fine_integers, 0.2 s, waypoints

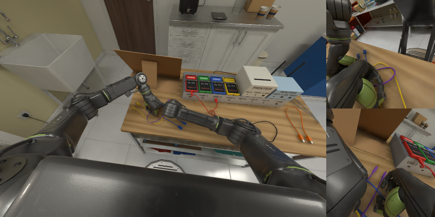R 467 15 8, 6 17 -98, 93 -37 -1, 9, tips 17 29 107, 18 64 108, 7 43 75, -10 40 66, -21 39 59. L 425 123 13, -16 9 -98, 51 86 0, 0, tips 18 -36 106, 20 -48 108, 7 -45 64, -10 -43 57, -22 -41 52. Base. Head 7 57. Camera 94 9 603, 54 7 -84, 12 -99 0
46731,1477,790,-24999,-16991,-2202,938,1714,2935,10666,1786,6423,10763,651,4322,7474,-970,4031,6579,-2145,3891,5908,42549,12307,1252,-7812,-28599,-677,0,1784,-3577,10595,1957,-4844,10760,669,-4479,6360,-1046,-4261,5650,-2172,-4144,5155,0,0,0,1217,9914

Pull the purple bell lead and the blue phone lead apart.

46736,1506,-323,-25004,-16992,-2221,951,1716,2917,10674,1737,6448,10763,649,4325,7486,-989,4037,6599,-2120,3891,5941,42551,12310,1247,-7812,-28599,-677,0,1805,-3994,10448,2085,-4323,10418,663,-4450,6415,-1067,-4236,5645,-2082,-4054,5236,-4,-4,1,1217,9911
